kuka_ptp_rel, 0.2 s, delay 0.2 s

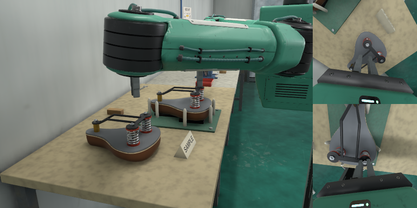R joints 95 39 -91 136 -86 88 74, 374 -117 144, 0 0 -100, 37 -93 0, 12. L joints 99 53 -91 118 -82 93 -76, 501 228 187, 0 0 -100, -63 78 0, 17. Torso joints 594. Base. Camera 118 969 414, 37 -88 -31, -93 -38 -3

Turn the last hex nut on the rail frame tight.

R: PTP_REL {A1 0.00, A2 0.10, A3 -0.03, A4 0.19, A5 -0.03, A6 -0.04, A7 23.96}
R: GRIP(0.0)
L: PTP_REL {A1 0.00, A2 0.02, A3 0.00, A4 0.05, A5 -0.02, A6 -0.01, A7 0.03}
